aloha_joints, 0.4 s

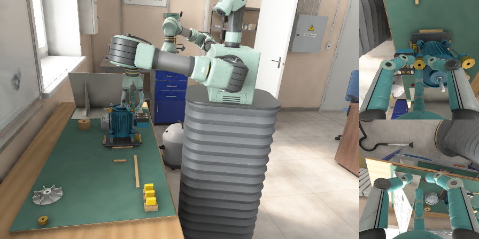R joints 137 80 -113 122 -120 133 87, 329 -413 316, 0 1 -100, 5 100 1, 31, tips 0 -23 147, 20 12 146, -20 12 147. L joints 102 17 -101 106 -110 96 103, 439 23 198, 0 0 -100, 71 70 0, 19, tips 0 18 146, 14 -9 146, -16 -9 146. Torso joints 447. Base. Camera 177 1104 576, 4 -93 -36, -100 -7 6
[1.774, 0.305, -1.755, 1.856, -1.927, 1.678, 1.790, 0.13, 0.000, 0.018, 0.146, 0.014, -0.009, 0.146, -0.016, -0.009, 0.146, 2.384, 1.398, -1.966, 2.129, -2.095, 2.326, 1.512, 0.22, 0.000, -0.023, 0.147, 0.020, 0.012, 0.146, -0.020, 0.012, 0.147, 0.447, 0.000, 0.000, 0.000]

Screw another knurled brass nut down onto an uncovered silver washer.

[1.839, 0.287, -1.838, 1.851, -1.839, 1.579, 0.749, 0.03, 0.000, 0.007, 0.141, 0.003, 0.001, 0.139, -0.004, -0.002, 0.140, 2.384, 1.399, -1.966, 2.129, -2.096, 2.326, 1.510, 0.22, 0.000, -0.023, 0.147, 0.020, 0.012, 0.146, -0.020, 0.012, 0.147, 0.447, 0.000, 0.000, 0.000]
